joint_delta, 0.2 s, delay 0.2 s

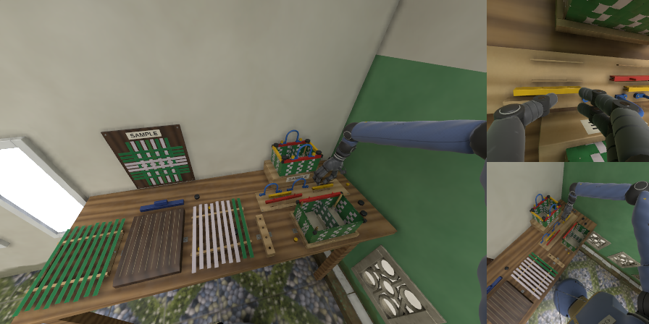R joints 95 46 -124 73 -58 25 16, 853 -463 77, -6 23 -97, -23 94 24, 36, tips 0 -30 177, 15 28 178, -15 29 178. Torso joints 796. Base. Camera 143 -5 822, 76 3 -65, 4 -100 -1

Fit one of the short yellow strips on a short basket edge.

R491499501497506497499501t500500500i500500500m500500500 B500500500
